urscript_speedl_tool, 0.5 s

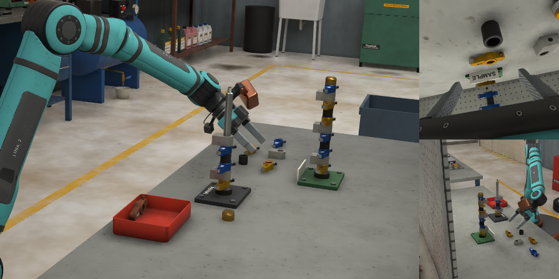R 163 542 1951, 73 64 -24, 31 0 95, 105. Camera 615, 1 26 96, 100 -5 0

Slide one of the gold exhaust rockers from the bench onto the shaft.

speedl(in_tool([0.022, -0.001, 0.068, 0.00, 0.00, 0.00]), a=5)
rq_move(11)
